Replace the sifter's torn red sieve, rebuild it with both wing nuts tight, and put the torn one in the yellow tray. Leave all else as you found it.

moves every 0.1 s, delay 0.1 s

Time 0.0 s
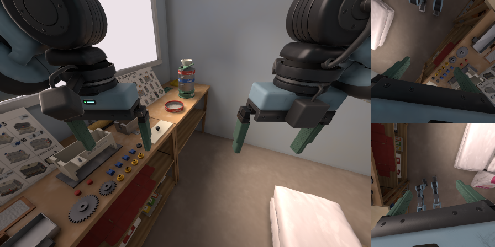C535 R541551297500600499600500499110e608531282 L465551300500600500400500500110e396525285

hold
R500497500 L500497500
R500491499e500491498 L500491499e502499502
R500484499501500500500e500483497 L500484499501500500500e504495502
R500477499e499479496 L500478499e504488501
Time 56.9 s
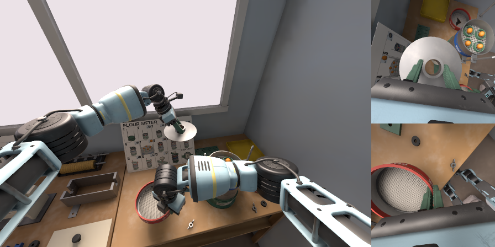C535 R487646306501600500585500447004e563582303 L494599378549587510520500402050e424552309

R536462486500506500500
R538465487500507500500
R541467488499507500500
R543469489499507500500
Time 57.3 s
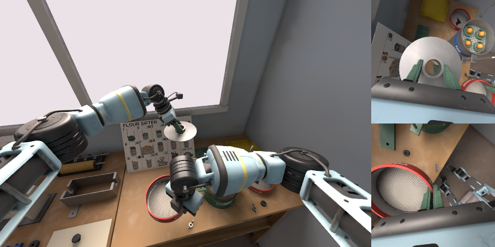C535 R501629300500600501580500440004e578575304 L494599378549587510520500402050e424552309

R544471490500508500500
R545472491500509500500
R546474493500509500500
R548475496499509500500
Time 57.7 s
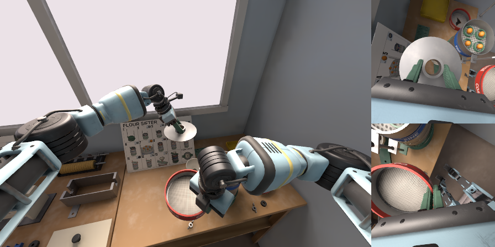C535 R519617296500600500573500431004e596569300 L494599378549587510520500402050e424552309

R549477499499509500500
R549479503500510500500
R548484511500510500500
R545489520500511500500
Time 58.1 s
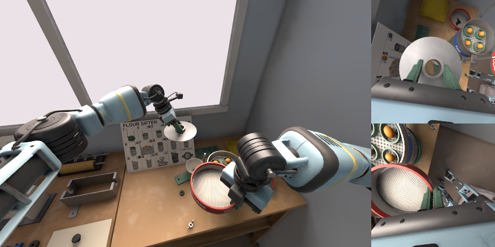C535 R540607295500600500563500422004e616562289 L494599378549587510520500402050e424552309

R534498532500511500500
R519507542501511500500
R503514546501511500500
R493516542501511500500
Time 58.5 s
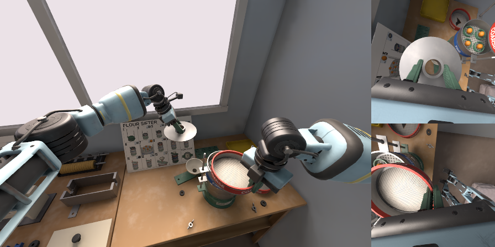C535 R554605306500600499551499414004e625561280 L494599378549587510520500402050e424552309

R489514532501508500500
R491510521501505500500
R494505510501503500500
hold
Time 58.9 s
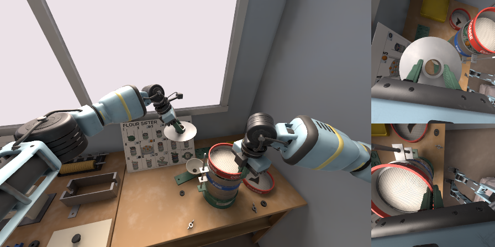C535 R552612322501600499538499408004e619564286 L494599378549587510520500402050e424552309

R499500500
hold
R500501500
R501506501501500501500
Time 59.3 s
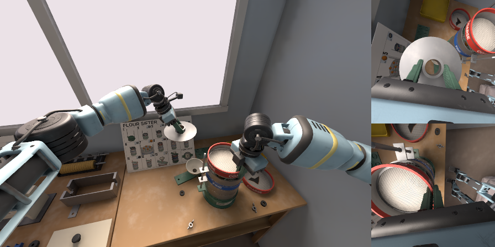C535 R551612323501600500537499407004e618564286 L494599378549587510520500402050e424552309

R503511501
R503512500
R501510500
hold
